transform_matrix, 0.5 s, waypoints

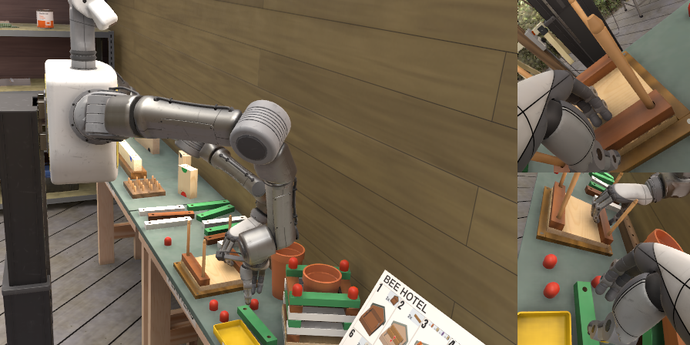R 446 -294 113, 0 0 -100, 42 91 0, 35, tips 14 25 134, 25 76 135, 6 76 135, -11 77 131. L 517 18 53, 0 0 -100, 100 8 0, 41, tips 14 -22 134, 25 -79 136, 7 -80 135, -11 -79 131. Camera -37 -1546 926, 34 88 -33, 94 -34 7
right matrix: -0.908 0.420 -0.002 0.446 0.420 0.908 0.001 -0.294 0.002 0.000 -1.000 0.113; gripper: 0.035; thumb: 0.014 0.025 0.134; index: 0.025 0.076 0.135; middle: 0.006 0.076 0.135; ring: -0.011 0.077 0.131
left matrix: -0.081 0.997 0.001 0.517 0.997 0.081 0.004 0.018 0.004 0.001 -1.000 0.053; gripper: 0.041; thumb: 0.014 -0.022 0.134; index: 0.025 -0.079 0.136; middle: 0.007 -0.080 0.135; ring: -0.011 -0.079 0.131

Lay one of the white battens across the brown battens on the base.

right matrix: -0.908 0.420 -0.002 0.446 0.420 0.908 0.001 -0.294 0.002 0.000 -1.000 0.114; thumb: 0.014 0.024 0.133
left matrix: -0.115 0.993 0.000 0.513 0.993 0.115 0.002 0.027 0.002 0.001 -1.000 0.219; thumb: 0.013 -0.022 0.134
